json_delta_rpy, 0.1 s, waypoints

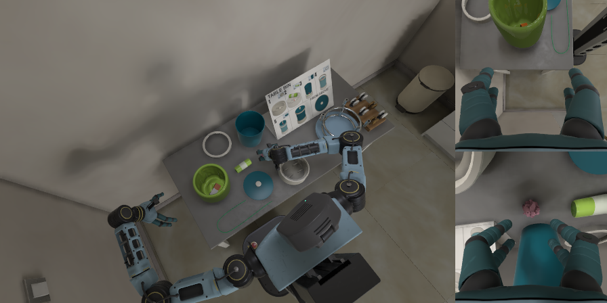R 482 -183 89, 49 -9 -87, 17 98 0, 57, tips 19 -37 131, 19 37 131, -19 37 131, -19 -37 131. L 443 391 266, 0 -50 -87, -100 0 0, 112, tips 19 66 131, 19 -66 131, -19 -66 131, -19 66 131. Base. Camera 91 176 1313, 38 -14 -91, -52 -85 -9

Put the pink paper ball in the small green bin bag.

{"right": {"position": {"x": 13.8, "y": 3.3, "z": -20.0}, "rotation": {"roll": 0.1, "pitch": 0.0, "yaw": 0.0}, "grip": 0.44, "thumb": {"thumb_x": 0.0, "thumb_y": 4.0, "thumb_z": -1.0}, "index": {"index_x": 0.0, "index_y": -7.0, "index_z": -1.0}, "middle": {"middle_x": 0.0, "middle_y": -7.0, "middle_z": -1.0}, "ring": {"ring_x": 0.0, "ring_y": 7.0, "ring_z": -1.0}}, "left": {"position": {"x": 0.1, "y": -0.4, "z": 0.0}, "rotation": {"roll": -0.2, "pitch": 0.0, "yaw": 0.0}, "middle": {"middle_x": 0.0, "middle_y": -0.1, "middle_z": 0.0}}, "base": {"forward": -0.2, "left": -0.8, "turn_left": 0.0}}
